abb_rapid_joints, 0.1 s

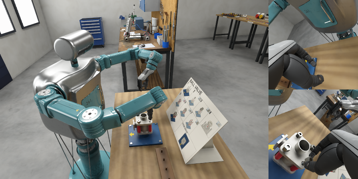R joints 98 21 -83 68 122 -81 -66, 517 -44 167, 0 1 -100, -39 92 1, 4, tips 15 34 124, 15 61 125, 7 45 63. L joints 100 54 -82 101 128 -87 -71, 414 206 188, 0 0 -100, 50 87 0, 15, tips 15 -26 124, 15 -68 126, 6 -44 74. Torso joints 288. Base. Camera 675 -712 740, -29 81 -51, 95 31 -5
T_ROB_R: MoveAbsJ [98.4,20.8,-83.4,68.3,121.9,-80.5,-66.4], vmax, fine, tool0;
T_ROB_R: g_MoveTo 4.2;
T_ROB_R: Set_thumb [15.3,33.6,124.0];
T_ROB_R: Set_index [15.4,60.9,125.4];
T_ROB_R: Set_middle [6.6,44.8,62.8];
T_ROB_L: MoveAbsJ [99.8,54.3,-81.7,100.7,128.1,-87.5,-71.1], vmax, fine, tool0;
T_ROB_L: g_MoveTo 15.4;
T_ROB_L: Set_thumb [15.3,-25.6,124.1];
T_ROB_L: Set_index [15.0,-68.2,125.8];
T_ROB_L: Set_middle [6.4,-43.6,74.4];
Set_torso [288.3];
Set_base [0.0,0.0,0.0];

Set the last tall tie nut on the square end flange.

T_ROB_R: MoveAbsJ [98.1,20.6,-83.6,68.0,121.4,-80.4,-66.7], vmax, fine, tool0;
T_ROB_R: g_MoveTo 0.0;
T_ROB_R: Set_thumb [16.2,42.1,121.5];
T_ROB_R: Set_index [16.5,52.0,122.8];
T_ROB_R: Set_middle [6.5,44.3,63.5];
T_ROB_L: g_MoveTo 15.2;
T_ROB_L: Set_thumb [15.9,-26.2,123.9];
T_ROB_L: Set_index [14.9,-67.9,125.8];
T_ROB_L: Set_middle [6.5,-43.1,74.2];
Set_base [0.0,-0.1,0.0];
